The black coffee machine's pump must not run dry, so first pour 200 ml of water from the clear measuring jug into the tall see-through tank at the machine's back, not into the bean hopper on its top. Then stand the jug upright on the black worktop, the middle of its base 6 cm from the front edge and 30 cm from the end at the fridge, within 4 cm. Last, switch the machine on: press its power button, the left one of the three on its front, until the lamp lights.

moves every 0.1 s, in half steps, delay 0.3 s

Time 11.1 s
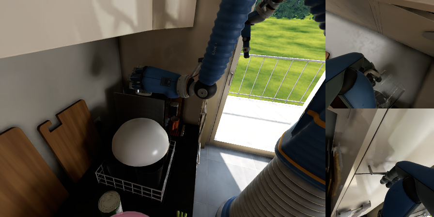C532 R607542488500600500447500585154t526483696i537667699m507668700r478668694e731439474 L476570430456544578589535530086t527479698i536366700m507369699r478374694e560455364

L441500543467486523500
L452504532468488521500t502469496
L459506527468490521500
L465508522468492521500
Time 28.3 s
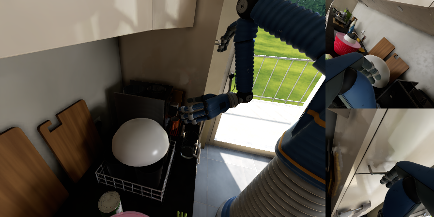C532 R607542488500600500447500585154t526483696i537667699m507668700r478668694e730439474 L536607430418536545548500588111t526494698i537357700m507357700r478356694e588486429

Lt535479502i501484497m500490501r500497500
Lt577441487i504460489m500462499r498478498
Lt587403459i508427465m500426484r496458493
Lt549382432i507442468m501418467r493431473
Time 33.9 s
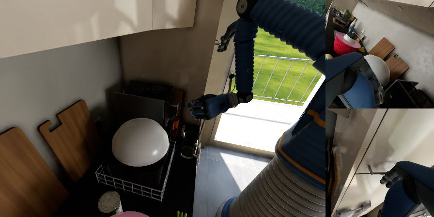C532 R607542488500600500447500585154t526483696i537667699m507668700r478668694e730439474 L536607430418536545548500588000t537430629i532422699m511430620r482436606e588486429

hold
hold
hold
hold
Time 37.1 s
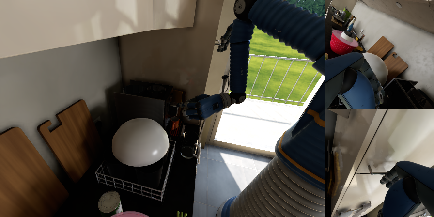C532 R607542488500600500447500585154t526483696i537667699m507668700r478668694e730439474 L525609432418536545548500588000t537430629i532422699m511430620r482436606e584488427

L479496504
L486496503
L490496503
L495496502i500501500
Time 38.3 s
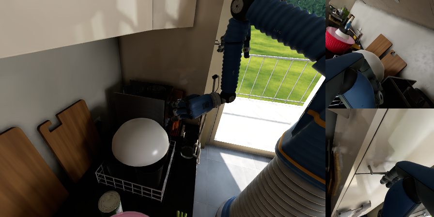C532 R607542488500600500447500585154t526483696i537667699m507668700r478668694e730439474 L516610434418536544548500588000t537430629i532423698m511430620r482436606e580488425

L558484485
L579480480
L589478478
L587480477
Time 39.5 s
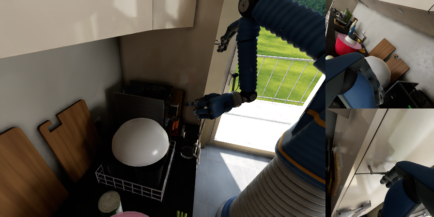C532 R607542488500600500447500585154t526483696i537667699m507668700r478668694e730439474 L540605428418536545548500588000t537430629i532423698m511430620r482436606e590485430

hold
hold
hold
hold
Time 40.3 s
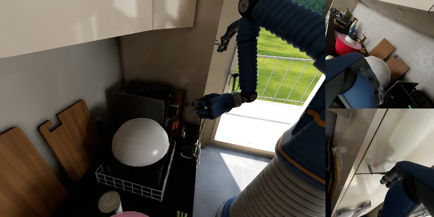C532 R607542488500600500447500585154t526483696i537667699m507668700r478668694e730439474 L540605428418536545548500588000t537430629i532423698m511430620r482436606e590485430

hold
hold
hold
hold
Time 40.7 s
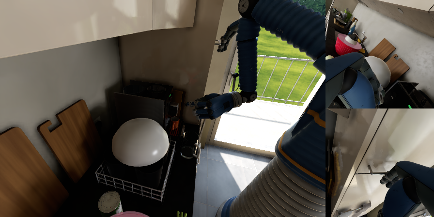C532 R607542488500600500447500585154t526483696i537667699m507668700r478668694e730439474 L540605428418536545548500588000t537430629i532423698m511430620r482436606e590485430

hold
hold
hold
hold
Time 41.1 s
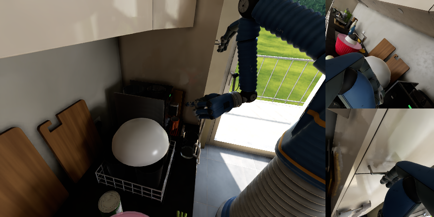C532 R607542488500600500447500585154t526483696i537667699m507668700r478668694e730439474 L540605428418536545548500588000t537430629i532423698m511430620r482436606e590485430

hold
hold
hold
hold
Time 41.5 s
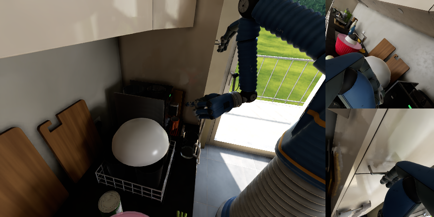C532 R607542488500600500447500585154t526483696i537667699m507668700r478668694e730439474 L540605428418536545548500588000t537430629i532423698m511430620r482436606e590485430

hold
hold
hold
hold
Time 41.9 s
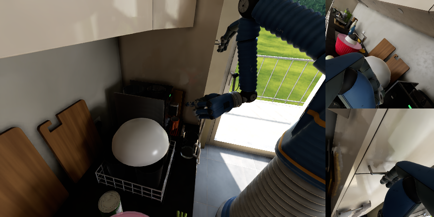C532 R607542488500600500447500585154t526483696i537667699m507668700r478668694e730439474 L540605428418536545548500588000t537430629i532423698m511430620r482436606e590485430

hold
Lt500499503i499495502m500500501
Lt499502526i498478506m499498518r500501508
Lt494528559i498444506m497479552r499496540
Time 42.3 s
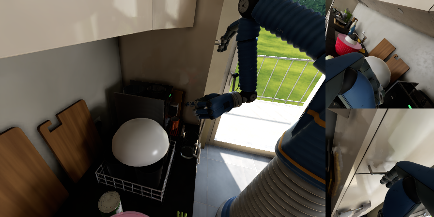C532 R607542488500600500447500585154t526483696i537667699m507668700r478668694e730439474 L540605428418536545548500588000t537430629i532423698m511430620r482436606e590485430

Lt491572564i501424500m497432573r496454579
Lt492578540i505443497m497411558r495411577
Lt496557510i507465494m499427526r496411544
Lt498526497i505484496r501439508
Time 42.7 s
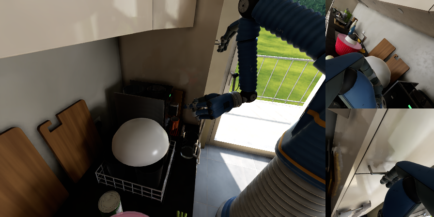C532 R607542488500600500447500585154t526483696i537667699m507668700r478668694e730439474 L540605428418536545548500588041t531456687i529370705m508409674r480431651e590485430

Lt499511497m500487499r501474497
Lr501488498
hold
hold
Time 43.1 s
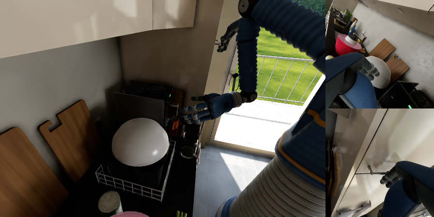C532 R607542488500600500447500585154t526483696i537667698m507668700r478668694e730439474 L540605428418536545548500588154t527516697i536333699m507336700r478336695e590485430

hold
hold
hold
hold
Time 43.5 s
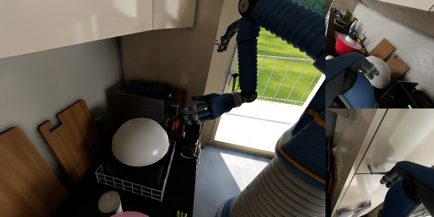C532 R607542488500600500447500585154t526483696i537667699m507668700r478668694e730439474 L540605428418536545548500588154t526517696i536333698m507333699r478332694e590485430

hold
hold
hold
hold
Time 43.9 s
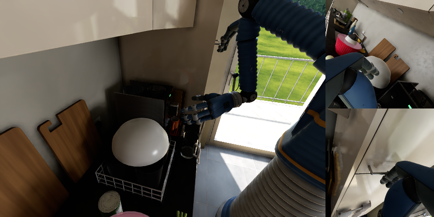C532 R607542488500600500447500585154t526483696i537667699m507668700r478668694e730439474 L540605428418536545548500588154t526518696i536333698m507333699r478332694e590485430

hold
hold
hold
hold
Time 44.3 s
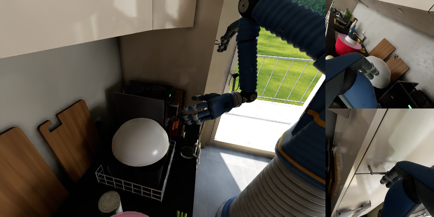C532 R607542488500600500447500585154t526483696i537667699m507668700r478668694e730439474 L540605428418536545548500588154t526518696i536333698m507333699r478332694e590485430

hold
hold
hold
hold
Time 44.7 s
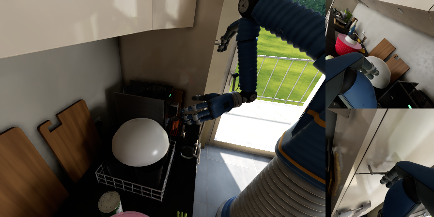C532 R607542488500600500447500585154t526483696i537667699m507668700r478668694e730439474 L540605428418536545548500588154t526518696i536333698m507333699r478332694e590485430

hold
hold
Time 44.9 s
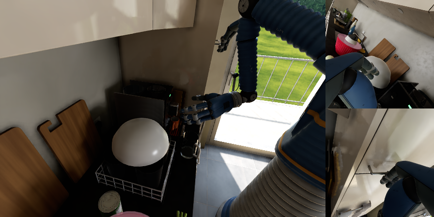C532 R607542488500600500447500585154t526483696i537667699m507668700r478668694e730439474 L540605428418536545548500588154t526518696i536333698m507333699r478332694e590485430

hold
hold
hold
hold
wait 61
done
